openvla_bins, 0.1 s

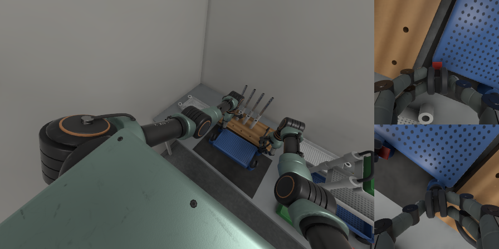R 460 143 744, 0 57 82, -2 -82 57, 25, tips 0 -22 146, 12 20 146, -12 21 147. L 250 3 842, 0 57 82, -34 77 -54, 26, tips 0 23 146, 12 -20 147, -12 -19 147. Base. Head 37 55. Camera 768, 0 -57 -82

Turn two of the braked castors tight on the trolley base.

128 130 127 128 152 163 19 128 132 126 128 125 126 128 125 127 128 129 128 128 153 163 19 128 123 126 128 131 127 128 131 127 128 128 128 128 128
